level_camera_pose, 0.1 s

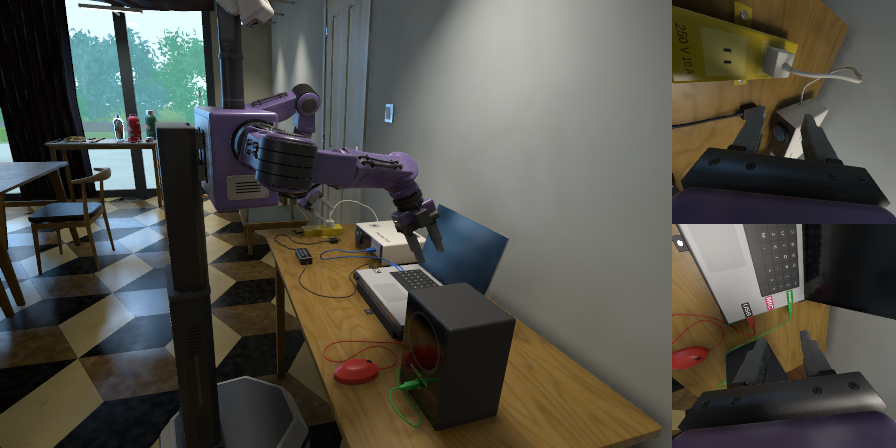R 237 350 865, 44 90 -5, 86 -40 31, 45. L -26 470 1562, 73 68 9, 63 -72 28, 51. Base. Camera 585, 1 31 95, 100 -3 0
R559587466544590495586460531045 L493618640573568509563428528051 B500500500

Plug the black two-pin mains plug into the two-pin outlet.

L495618635567574508572438468051
